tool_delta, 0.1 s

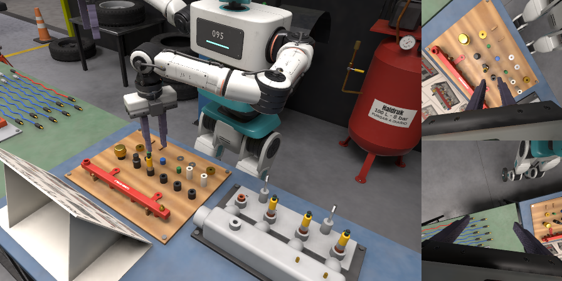R -442 343 1142, 0 100 0, 54 0 -84, 128. L -140 520 675, 1 100 1, 88 -2 48, 34. Base. Camera 651, 2 60 80, 100 -4 0

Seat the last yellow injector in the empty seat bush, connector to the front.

R500500500500500500500 L522485509502500492500
